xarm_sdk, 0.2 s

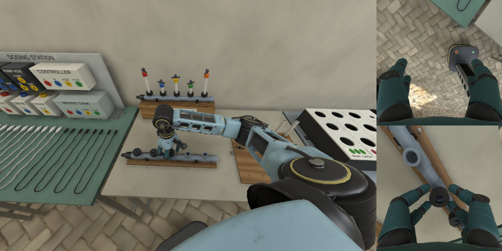R 435 -122 873, 0 0 -100, -46 89 0, 32, tips 19 -24 131, 19 25 131, -19 24 131, -19 -24 131. L 328 377 1068, 0 0 -100, 0 -100 0, 112, tips 19 66 131, 19 -66 131, -19 -66 131, -19 66 131. Base. Head -29 47. Camera 122 -38 1389, 59 -34 -73, -49 -87 0
right.set_servo_cartesian([435.2, -121.5, 873.3, -179.9, -0.2, -152.9])
right.set_gripper_position(246)
right.move_thumb(19.0, -24.0, 131.0)
right.move_index(18.6, 24.6, 131.4)
right.move_middle(-18.6, 24.3, 130.9)
right.move_ring(-18.6, -24.0, 131.1)
left.set_servo_cartesian([327.7, 376.5, 1067.9, -180.0, 0.1, 0.0])
left.set_gripper_position(850)
left.move_thumb(18.6, 66.1, 131.0)
left.move_index(18.6, -66.1, 131.1)
left.move_middle(-18.6, -66.1, 131.0)
left.move_ring(-18.6, 66.1, 131.0)
base.move(0.0, 0.0, 0.0)
head.move(-29.4, 46.9)

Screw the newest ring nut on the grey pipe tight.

right.set_servo_cartesian([435.4, -121.6, 873.3, -180.0, 0.0, -146.6])
right.set_gripper_position(244)
right.move_thumb(19.0, -23.7, 131.1)
right.move_index(18.6, 25.4, 131.0)
right.move_middle(-18.6, 24.9, 130.5)
right.move_ring(-18.6, -24.6, 130.7)
left.set_servo_cartesian([327.7, 376.5, 1067.9, -180.0, 0.0, 0.0])
base.move(-0.1, -0.1, 0.0)
head.move(-29.3, 46.9)
